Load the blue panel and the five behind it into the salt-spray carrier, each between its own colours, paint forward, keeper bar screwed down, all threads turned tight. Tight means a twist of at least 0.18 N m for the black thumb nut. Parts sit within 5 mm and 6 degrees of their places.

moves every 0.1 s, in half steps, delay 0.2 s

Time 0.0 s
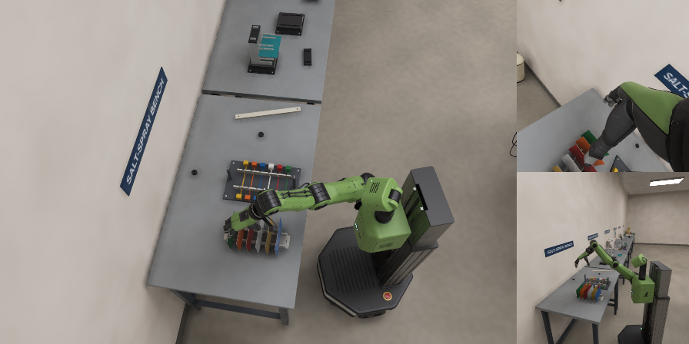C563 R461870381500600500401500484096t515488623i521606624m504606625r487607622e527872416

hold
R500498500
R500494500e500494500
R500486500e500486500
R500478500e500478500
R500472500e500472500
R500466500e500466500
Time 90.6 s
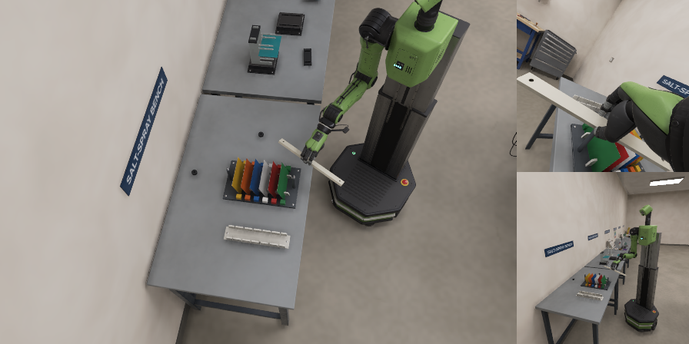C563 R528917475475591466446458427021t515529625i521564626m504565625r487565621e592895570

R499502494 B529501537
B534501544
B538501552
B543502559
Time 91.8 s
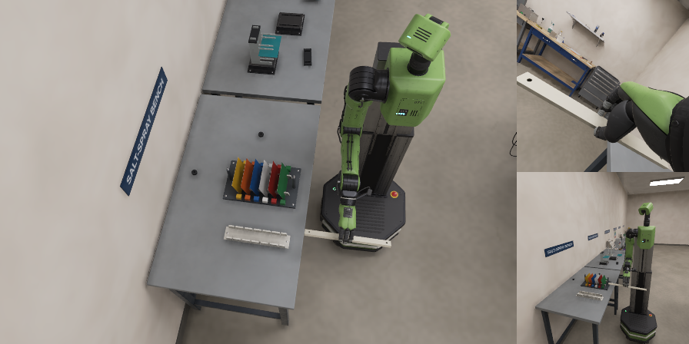C563 R566917380497591458493458410021t515529625i522564625m504565625r487565621e571895495

B555504583
B553504581
B550504577
B547503572
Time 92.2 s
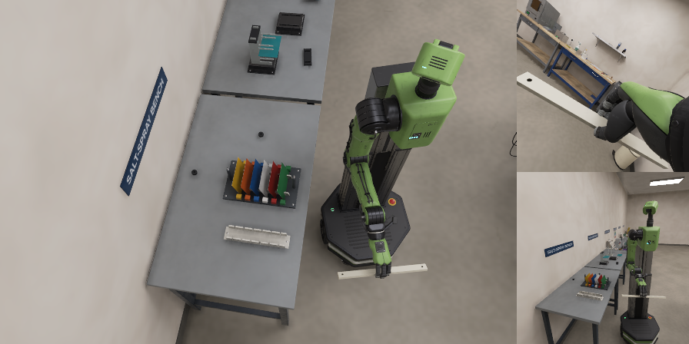C563 R598917349507591459515458410021t515529625i522564625m504565625r487565621e575895461

Rt502524492i498484494 B544503565
R501498504498500500500 B540503559
B535502553
B530502544
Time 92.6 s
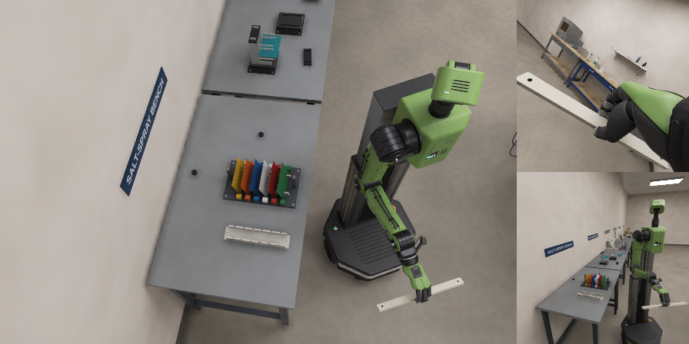C563 R630917330515591461533458415021t515529625i521564625m504565625r487565621e584895436

B525502536
R499498504500500500500 B519501527
B513501517
R496498503 B506501510
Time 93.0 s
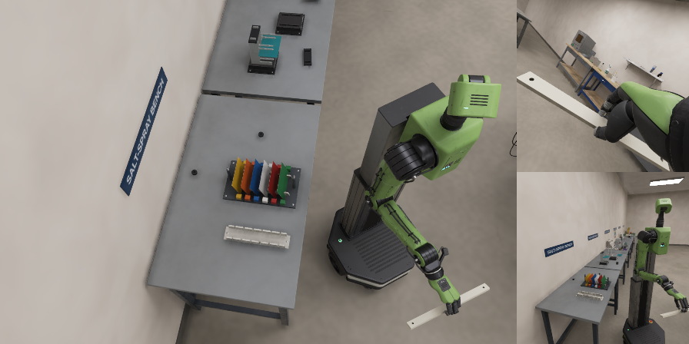C563 R649917322520591463542458420021t515529625i520564625m504565625r487564621e592895422

B502501503
B501501497
B503501490
B505501481
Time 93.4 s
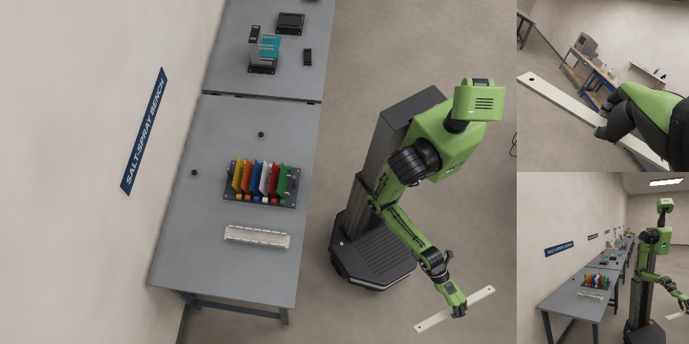C563 R650917321520591463543458420021t515529625i520564625m504565625r487564621e592895420

R502500498 B507501473
R498500498 B508501465
B510500458
B512500452
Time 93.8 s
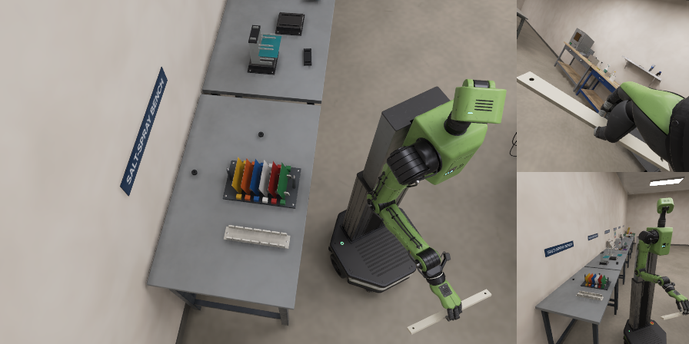C563 R643917317517591461537458417021t515529625i520564625m504565625r487564621e592895420

B514500446
B515500439
R500500498 B516500432
B517499427
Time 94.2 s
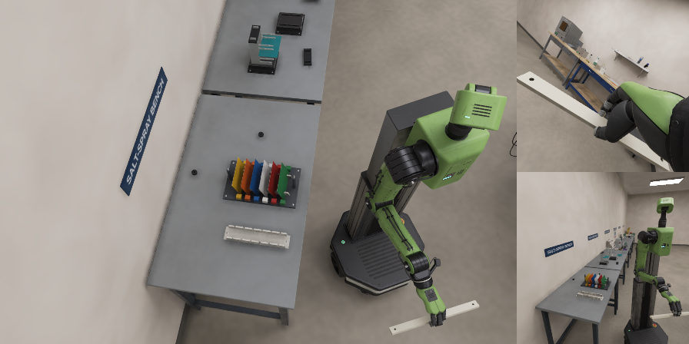C563 R627917311512591459525458413021t515529625i520564625m504565625r487564621e590895420

B519499422
B520499417
B521499413
B521498410
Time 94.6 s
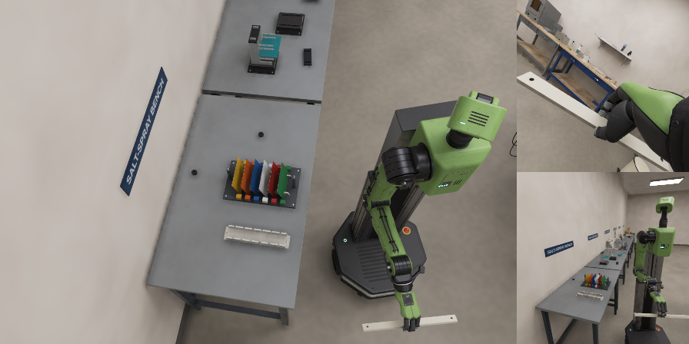C563 R602917307503591458508458410021t515529625i520564625m504565625r487564621e587895421

R498498500 B522498407
B523498405
R498498502500500500500 B524498405
B524498403
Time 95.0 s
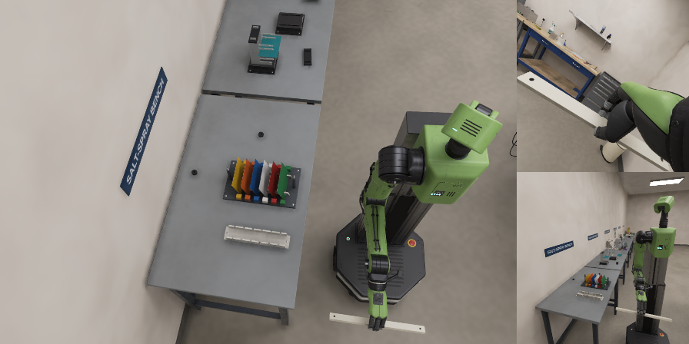C563 R571917309493591458486458411021t515529625i520564625m504565625r487564621e585895423

B523498403
B523497403
B523497405
B523497408
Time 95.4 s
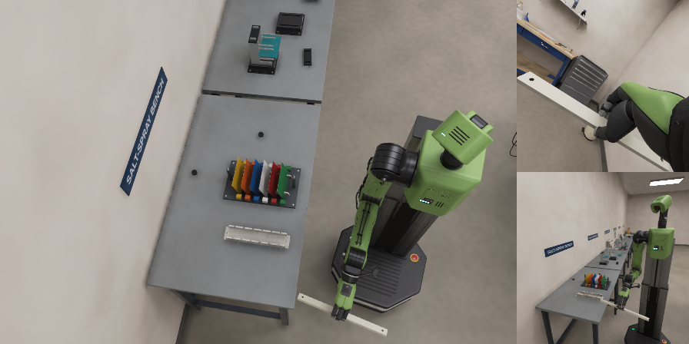C563 R541917319483591462463458417021t515529625i520564625m504565625r487564621e583895426

B523497411
B522498413
B521498417
B520498421
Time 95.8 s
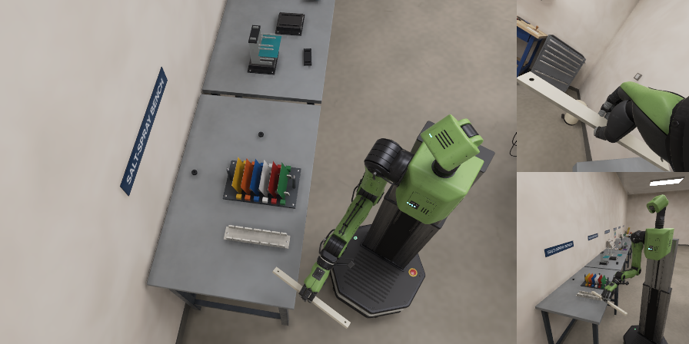C563 R514917336474591467443458429021t515529625i520564625m504565625r487564621e582895429

B519498425
R500500500 B518498430
B516498436
B515498442
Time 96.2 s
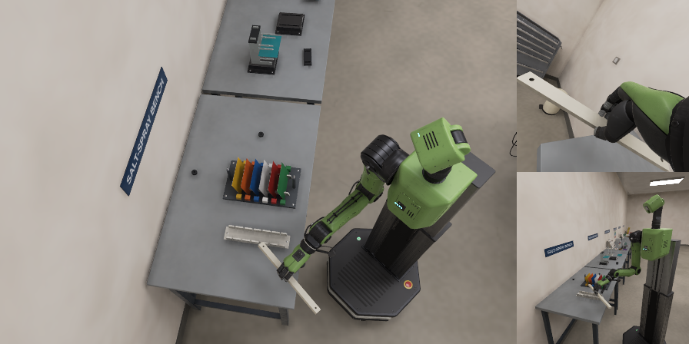C563 R496917356467591474429458443021t515529625i520564625m504565625r487564621e582895432

B514498448
B512498454
B510499461
B509499467
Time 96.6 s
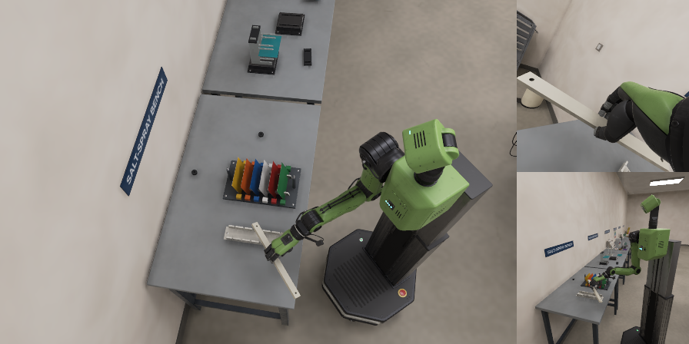C563 R485917372463591479421458455021t515529625i520564625m504565625r487564621e582895433

R502498500 B507499473
B505499480
B503499487
R502498498
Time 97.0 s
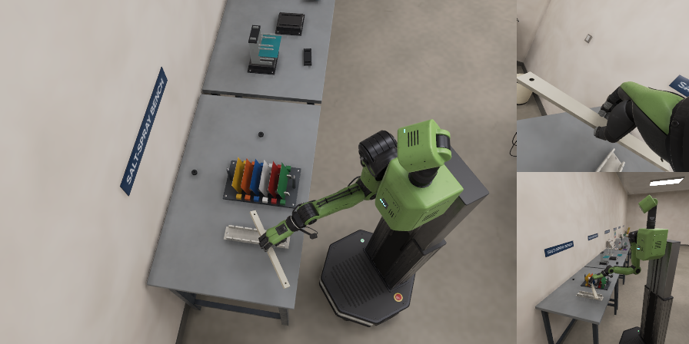C563 R480917381462591482418458461021t515529625i520564625m504565625r487564621e582895434

hold
hold
R500500500t501523493i500483494
hold
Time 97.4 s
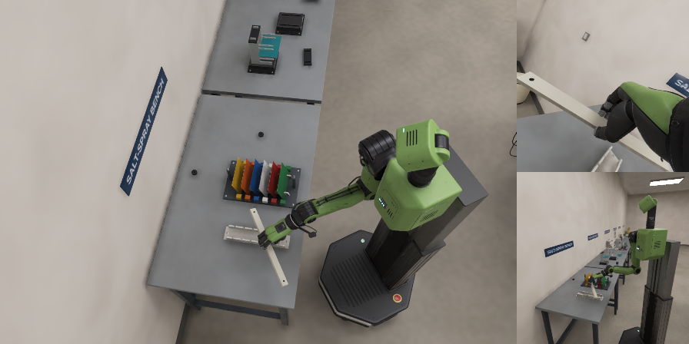C563 R480917382462591482418458462021t515529625i520564625m504565625r487564621e582895434

hold
hold
R498500512497504496500 B500500500
R495498527495510491500
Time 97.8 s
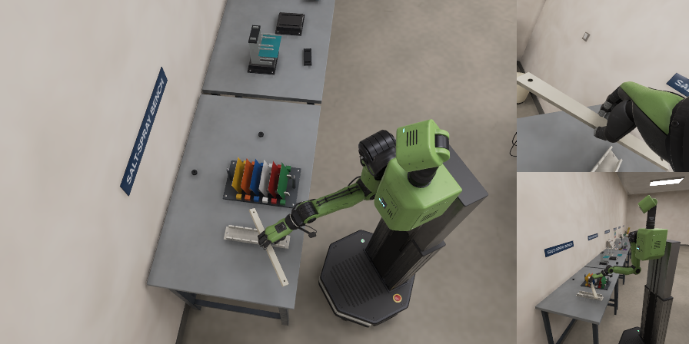C563 R480917382462591482418458462021t514528625i521564625m504565625r487564621e582895434

R492498543492516485500
R489498558489522479500
R486498566489526477500
R487498568489530477500
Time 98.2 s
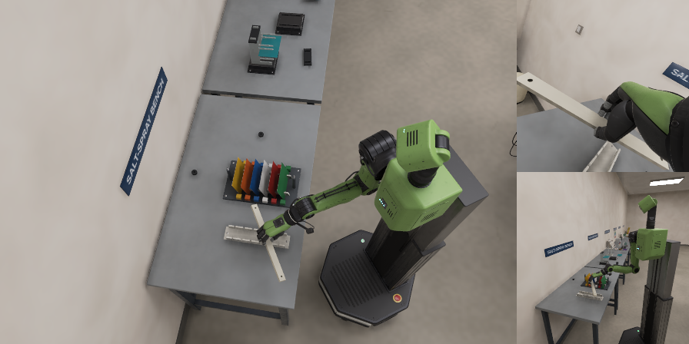C563 R479917390469593481410465473021t514528625i521564625m504565625r487564621e578894443

R486498566489532479500
R488498566491532481500
R488500564492534483500
R488500564494536483500
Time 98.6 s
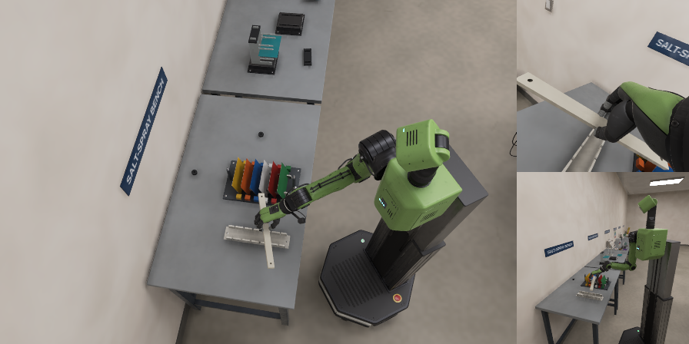C563 R477917404479596479403478497021t514528625i521564625m504565625r487564621e572891455

R490500562494536485500
R490498562496536486500
R492500562496536486500
R492498560498538488500
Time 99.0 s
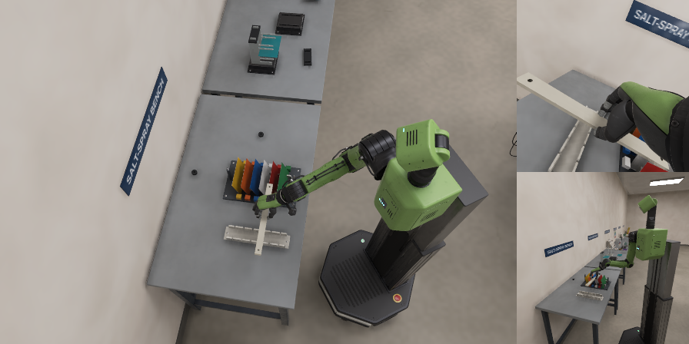C563 R475917417485597479403490523021t514528625i521564625m504565625r487565621e566887464

R493500557498538488500
R493500555499538490500
R493500555501538490500
R495500555501538492500
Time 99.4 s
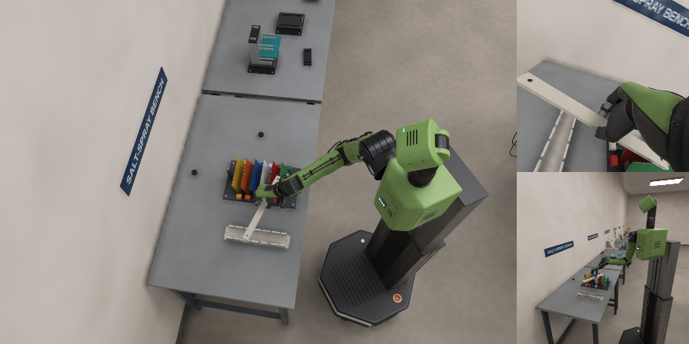C563 R474918429488597481412498548021t514528625i521564625m504565625r487564621e562884469

R495500555501538492500
R495500553501538494500
R495500553503538494500
R495502553503540494500
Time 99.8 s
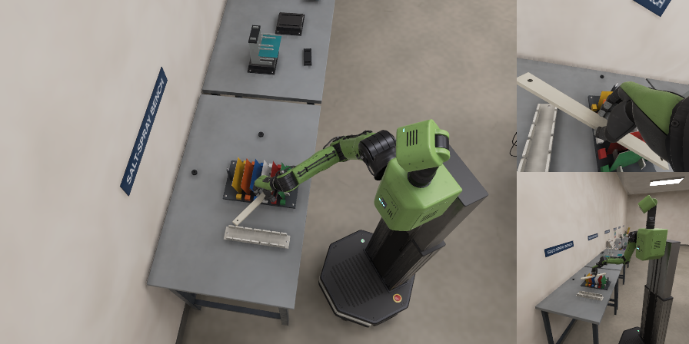C563 R472918440488598484429503570021t514528625i521564625m504565625r487565621e557881472

R495500551503540494500t502524492
R496502549503538494500
R497500551505538495500
R497502551505538495500
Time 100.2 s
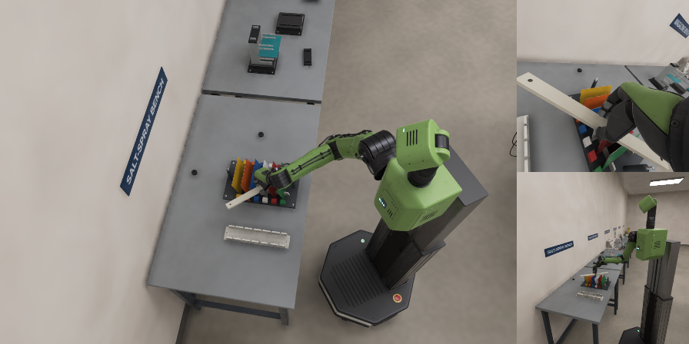C563 R471919450489599490452504587021t514528625i521564625m504565625r487564621e552880472

R496502549505538495500
R498504547505538495500
R496502549506540497500
R496504549506540497500
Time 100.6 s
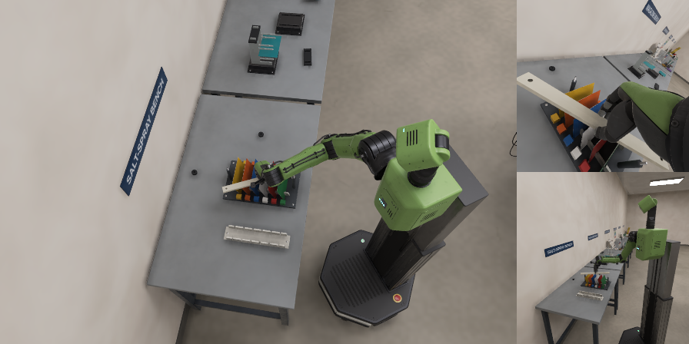C563 R471920461490599496478502597021t514528625i521564625m504565625r487564621e547878472

R498508547505538495500
R498512545505536495500
R499518536504530497500
R499522526502520500500
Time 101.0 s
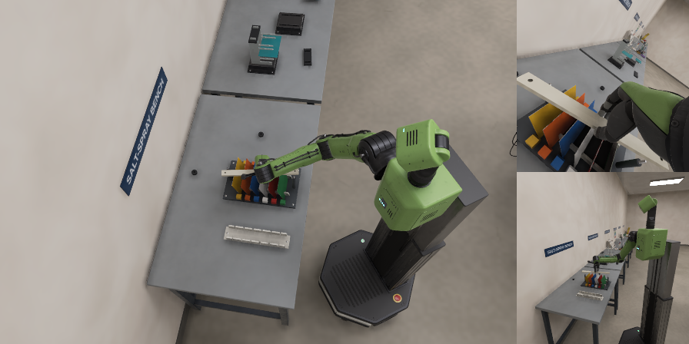C563 R470922471493600502505498600021t514528625i521564625m504565625r487564621e542876470

R500526514500510500500
R503524506
R502516502
R502506500500500500500
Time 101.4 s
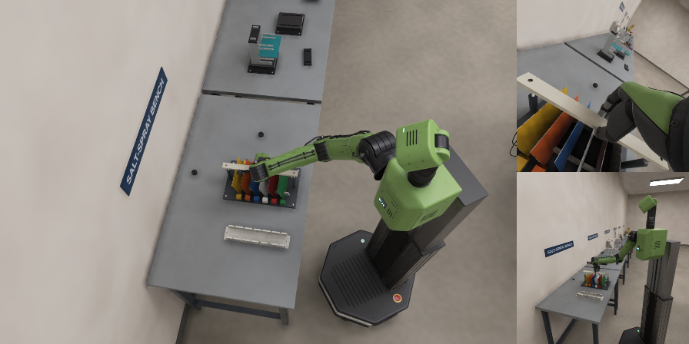C563 R470927474494600503515498599021t514528625i521564625m504565625r487564621e540877469

hold
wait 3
R498498500
Rt503524492m500497499
hold
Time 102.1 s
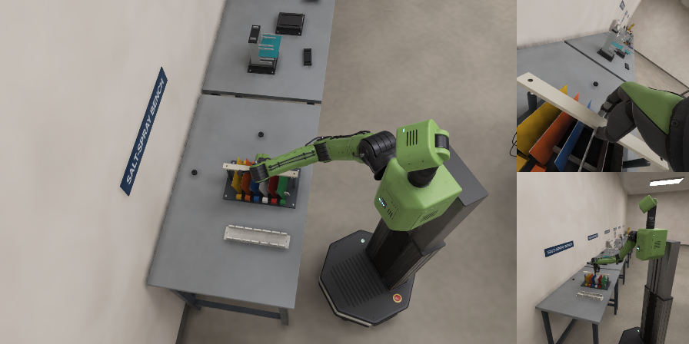C563 R470928474494600503515498599021t514528625i521564625m504565625r487564621e540877468

hold
R502502498500502498500
R502506498
R500508498498502498500
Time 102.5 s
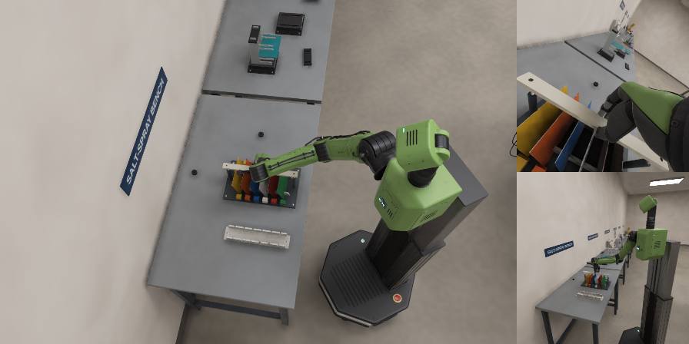C563 R469928475494600503515498599021t515528625i521564625m504565625r487564621e540877468

R500506498
R500506498
R500506500
R500510500
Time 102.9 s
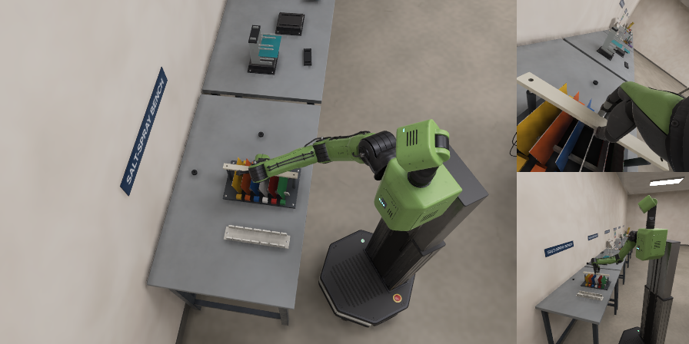C563 R470929474495600502516499599021t515528625i521564625m504565625r487564621e540877467

R500512498498500500500
R502516498
R500518500498500500500
R500516500
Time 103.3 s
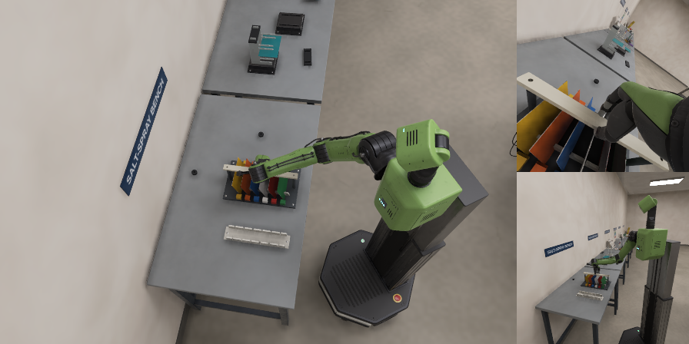C563 R470932474495600501516500599021t515528625i521564625m504565625r487564621e540878466

R500512500
hold
hold
hold
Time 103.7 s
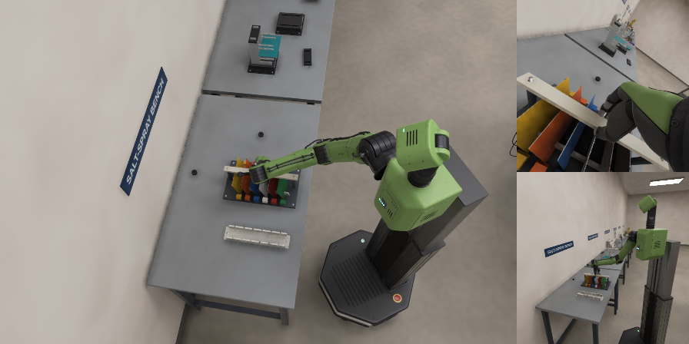C563 R470935474495600500516501599021t515528625i521564625m504565625r487564621e540878466

Rt501512497i500491497m500498499r500498500
Rt500501500i500499500m500499500r500499500
R500498498t500499500i500502500m500502500r500502500
R500494498t500498500i500503500m500503500r500503500
R500482498t500497500i500504500m500504500r500504500
R500470498504500499500t500492499i500508500m500508500r500508500
R497460496504494499500t500491499i500509500m500509500r500509500
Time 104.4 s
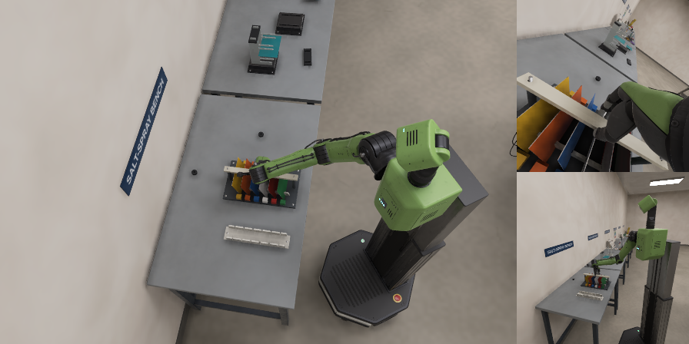C563 R470934474495600500516501599026t514526625i521567625m504567625r487567622e540878466

R493458495502488502500
R489466489501478504500
R484478484499468504500t501499500
R481486480499464504500t501500500r500501500
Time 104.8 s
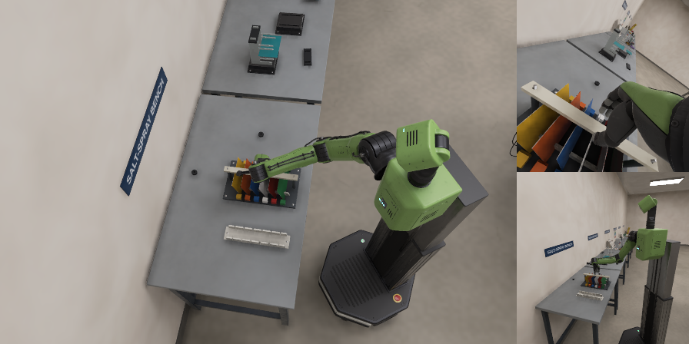C563 R469926473494600502510499599044t514517624i521576626m504576625r487576622e540876469

R479490479499462504500
R479494477499462506500
R477496477499462506500
R479496477499464506500
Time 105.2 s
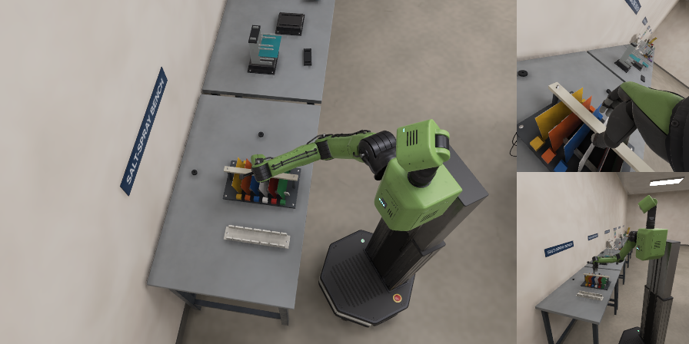C563 R464923469491600499484499599044t515517624i521576625m504577625r487577622e543876472

R479496477501464506500
R479498477501462506500
R477498477503462506500
R479498475503464508500
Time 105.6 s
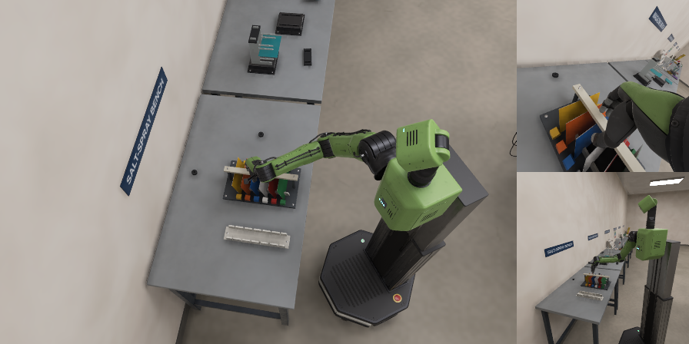C563 R460922465487599496459498591044t515517624i521576625m504577625r487577622e545876473

R477498475503464508500
R479500475503464508500
R479500475505464509500
R478498473505462509500
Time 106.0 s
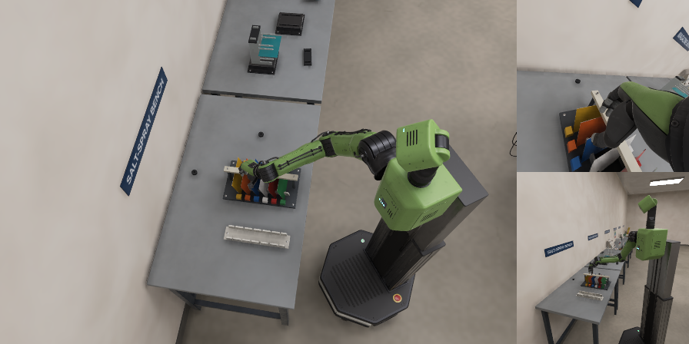C563 R455922460484599495436494577044t515517624i521576625m504577625r487577622e547876474

R478498473505464509500
R478500473507464509500
R480500472508464511500
R480500472508466511500
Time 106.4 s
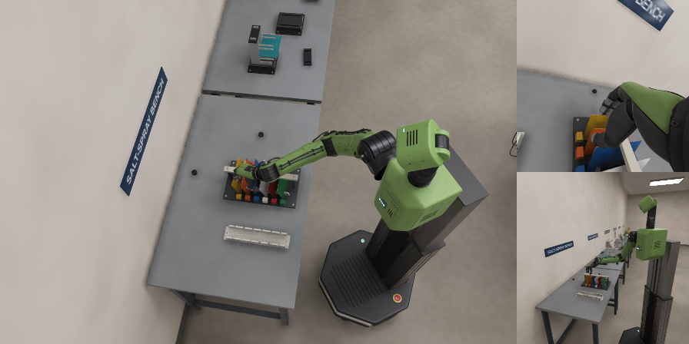C563 R450922454479598494419486557044t515517624i521576625m504577625r487577622e548877475

R480502472508466511500
R480502472509468511500
R482500474508472511500
R487500481505478509500
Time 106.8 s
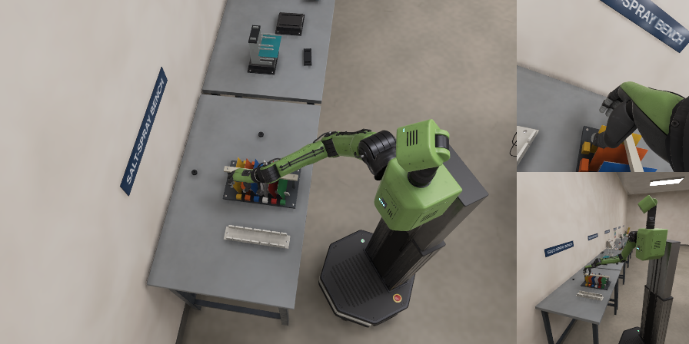C563 R446922448473596494409477534044t515517624i521576625m504577625r487577622e549878473

R492500489505486507500
R497500494503492504500
hold
hold
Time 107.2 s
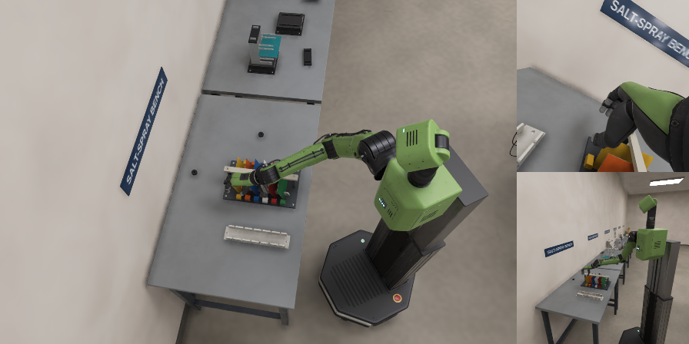C563 R443922445468595495407470520044t515517624i521576625m504577625r487577622e549878473

hold
Ri500502500
Rt500493502i500509502m500504501r500494498
Rt500483501i501518501m501514501r501478487
Rt500477500i502525499m502524501r502466467
Rt500478497i502517498m502524499r503471453
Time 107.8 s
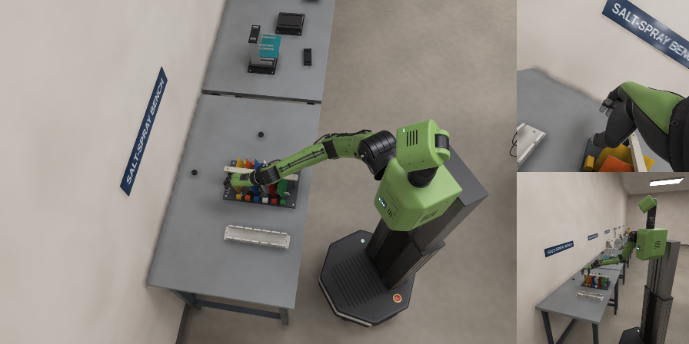C563 R443922445468595494407469520053t515513625i521582627m504579626r487573620e549878473

Ri502511497m502516498r502485463
hold
Rr500499493
Rm500501500r500501495
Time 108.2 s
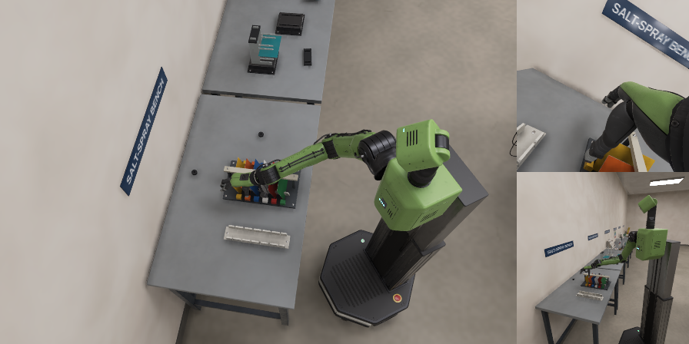C563 R443922445468595494407469520096t515489623i523601626m506605625r490539572e549878473

hold
B501500499
B504500492
B510500480
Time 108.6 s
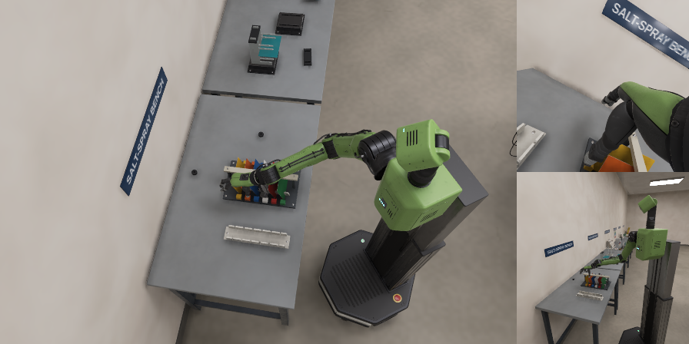C563 R443922445468595494407469520096t515488623i524601626m506607625r490540566e549878473

B516499466
R498502502 B523499454
B528499445
B532498436
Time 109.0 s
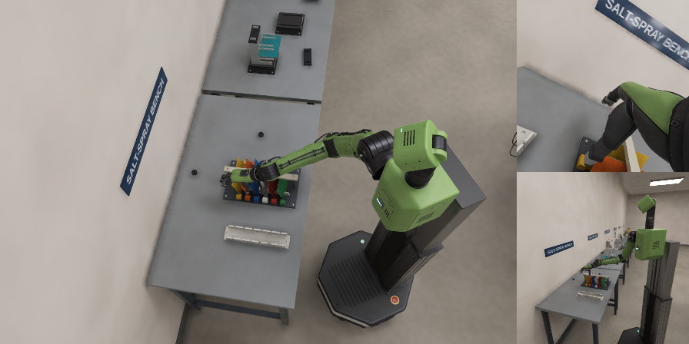C563 R443922455467594497408469526096t515488623i524601626m506607625r490540566e551878476

B535498428
R500500502 B538497423
B540497421
R500500502 B540497421
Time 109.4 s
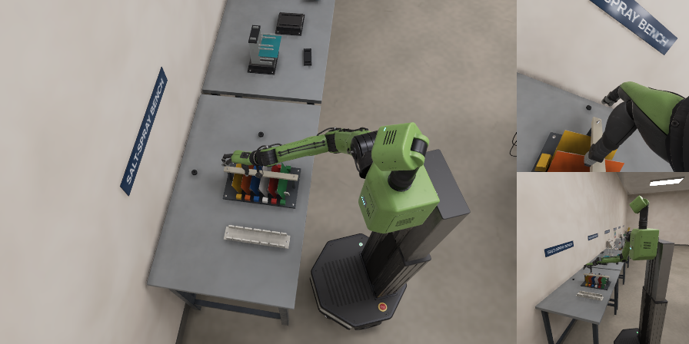C563 R443922481467594503415469543096t515488623i524601626m506607625r490540566e554878481

R500500502 B539497423
B537497426
B534498432
B530498442
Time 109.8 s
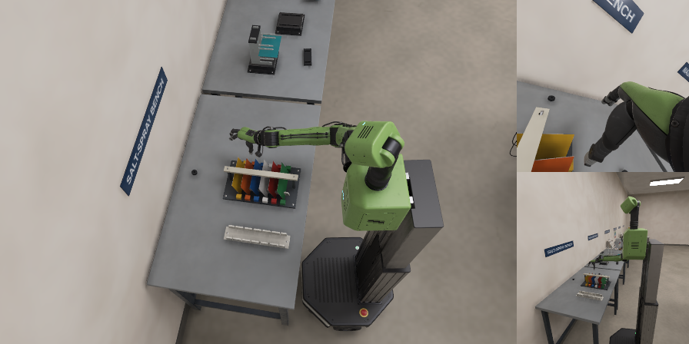C563 R451922512469595510427469561096t515488623i524601626m506607625r490540566e559878487

R500498498 B524499451
B519499462
R500498498 B513499474
B507499486
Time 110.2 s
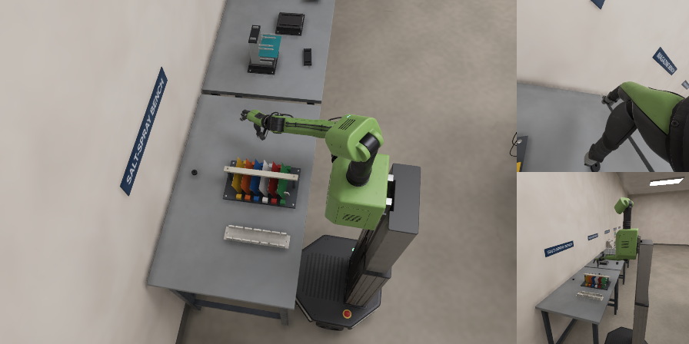C563 R460922532471595515438470572096t515488623i524601626m506607625r490540566e562878490

R498498498 B505499490
B509499484
B513499477
R498502502 B510499482
